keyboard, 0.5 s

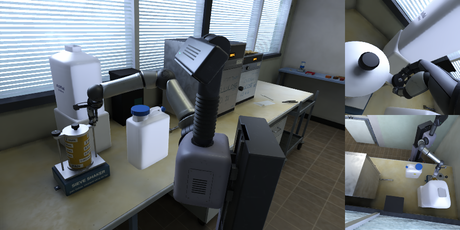R -358 481 941, -1 100 1, -48 -1 88, 29, tips 8 18 104, 17 60 106, 2 59 105, -11 53 102. Base. Camera 769, 2 41 91, 100 -5 0

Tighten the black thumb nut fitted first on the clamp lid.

> z20 thumb 4 -10 0 index 0 9 0 middle 1 9 0 ring 0 16 0
